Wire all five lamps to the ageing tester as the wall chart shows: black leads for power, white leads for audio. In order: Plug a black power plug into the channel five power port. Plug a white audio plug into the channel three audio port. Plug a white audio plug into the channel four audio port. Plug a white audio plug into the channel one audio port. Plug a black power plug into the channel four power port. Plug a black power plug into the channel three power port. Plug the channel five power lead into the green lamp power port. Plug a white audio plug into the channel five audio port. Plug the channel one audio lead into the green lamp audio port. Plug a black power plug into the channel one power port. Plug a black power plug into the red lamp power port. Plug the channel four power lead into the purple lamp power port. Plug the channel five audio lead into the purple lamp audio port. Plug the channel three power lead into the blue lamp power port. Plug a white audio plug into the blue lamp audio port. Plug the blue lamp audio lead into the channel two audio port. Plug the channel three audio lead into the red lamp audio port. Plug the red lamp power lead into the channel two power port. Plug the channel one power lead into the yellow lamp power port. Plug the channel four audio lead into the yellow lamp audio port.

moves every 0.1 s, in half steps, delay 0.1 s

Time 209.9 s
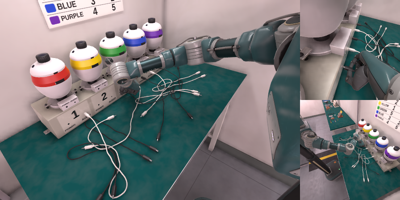C540 R464629423460590519570516570001t518535606i519556608m506546562r490543556l478542550e545569407

R485496509
R487496507
R487496507
R487496507502500502500
hold
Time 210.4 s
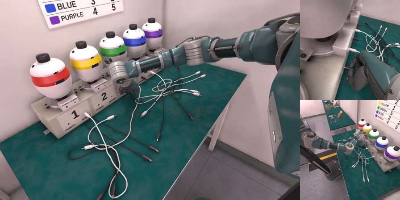C540 R463629424460590520570516570000t516536605i518557608m506546562r490543556l478542550e544569406

R492498503
R490498503
R488498505
hold
hold
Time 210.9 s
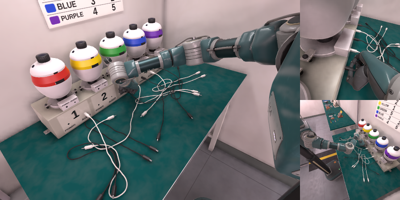C540 R462629424460590520570515570000t515536605i518557608m506546562r490543556l478542550e543569405

R498498498t504517490i504482488
R505496493t501506497i501493496
R507498491t500499500i500501500
hold
Rt500498500i500502500
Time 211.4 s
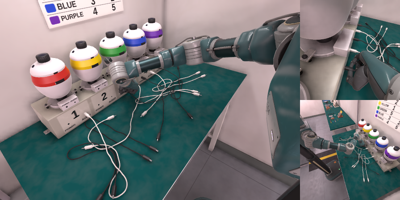C540 R462629424460589520570516570001t516536605i518558608m506546562r490543556l478542550e544569406

R505494493t500499500i500499500
R515474489t499496500i499502500
R532452481t500493501i499509499m500499505r500499502l501498502e521470526
R561440464500504500500t501494501m500498507r500498506l501498506e536450539
R591446463502508498500i500505499m500498507r500499504l500498504e552442545
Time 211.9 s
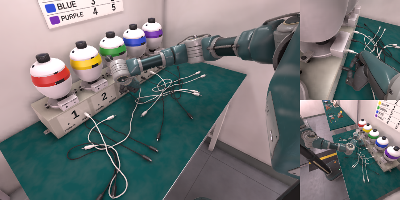C540 R465625422460589520570516570008t515531605i518562609m506545563r490543556l478542551e547566409

R609464502504510496500m500500506r500497504l501498503e571446546
R613482554504512496500t501500500i500499500m500500505r500498504l501499504
R609496592504514496500
R602500605504516496500
R594502608506516495500m500500501r500500502l500500501
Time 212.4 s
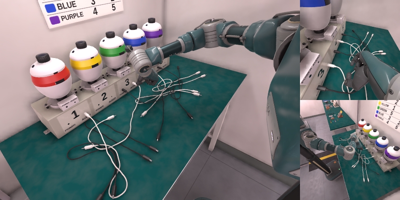C540 R490617428463589526576513564013t517527606i517567608m506544573r490539564l479539558e565555419

R590502608506516495500l500500501
R589502612506518495500r500501501
R587502614506518495500r500501501
R585504615506518495500
R585506613506518495500
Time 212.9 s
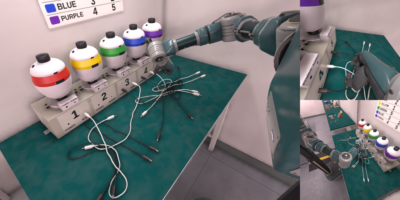C540 R513618457471589534585507553013t517528606i517567608m506543574r490540566l479539559e584551422

R585508613506516495500
R585510613506514495500
R585516611504514498500
R578522605504512498500
R562536583504510498500
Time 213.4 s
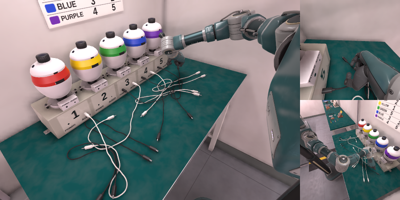C540 R534621486479589541591502541013t517528606i517567608m506543574r490540566l479539559e591550422

R543550556504506498500
R521552526e468522499
R507546507502502500500
R500524496
hold
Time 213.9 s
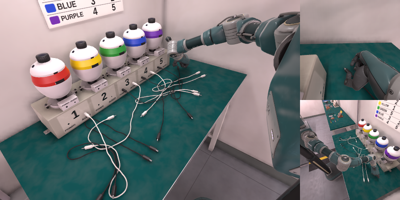C540 R544633500483588543593501536013t517528606i517567608m506543574r490540566l479539559e586554422

R502498496
hold
hold
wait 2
R500496496
hold
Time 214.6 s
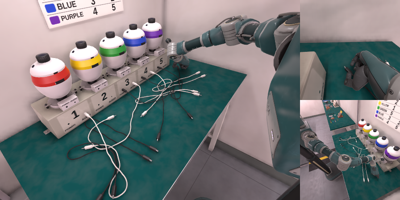C540 R544634499483588543593500536013t517528606i517567608m506543574r490540566l479539559e586554422

hold
hold
R500500496500506500500
R498506496500510498500
R496514496
R498520498t500502500i500497500
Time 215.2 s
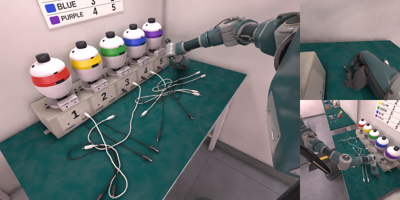C540 R543634499485589544595500532013t517528606i517567608m506543574r490540566l479539559e584555421

R502516498t500505500i500495500
R502510496i500495500
Ri501495500
Ri501495500
R502498498i501495500
